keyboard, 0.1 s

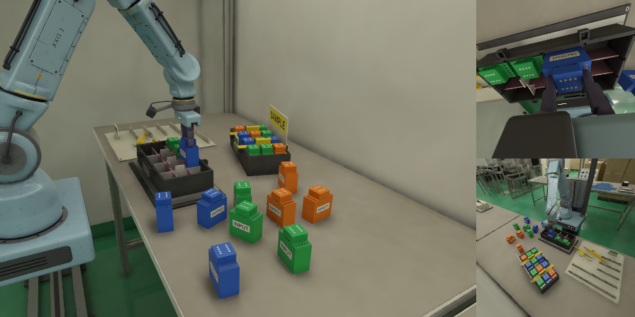R -151 315 934, 1 100 0, 48 0 -88, 35. Base. Camera 441, 0 38 93, 100 -1 0

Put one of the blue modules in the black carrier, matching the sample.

> f11 x8
